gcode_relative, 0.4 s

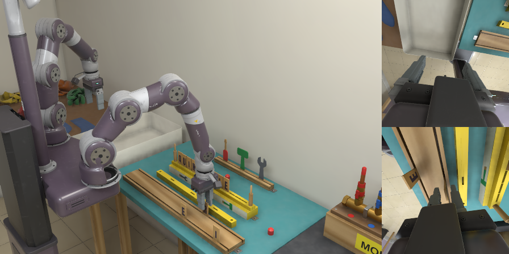R 407 -312 915, 0 0 -100, 100 0 0, 28. L 333 347 1150, 0 0 -100, 0 -100 0, 94. Base. Camera -475 -1314 1860, 58 70 -42, 77 -64 -2

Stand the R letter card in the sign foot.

T1 G91 G1 X0.1 Y0.4 Z1.0 A0.0 B0.0 C0.0 S0.0
